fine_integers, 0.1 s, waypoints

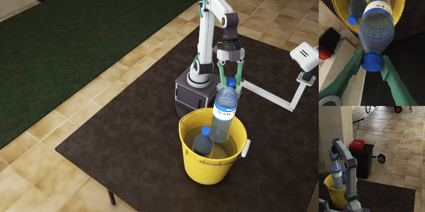R 245 247 1268, 33 34 -88, -71 70 0, 30. Camera 1017 493 1964, -55 -41 -73, -59 81 -1
24462,24668,126800,-10275,24721,2615,2972

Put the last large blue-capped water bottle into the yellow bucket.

24465,24672,120068,-10276,24705,2616,1496
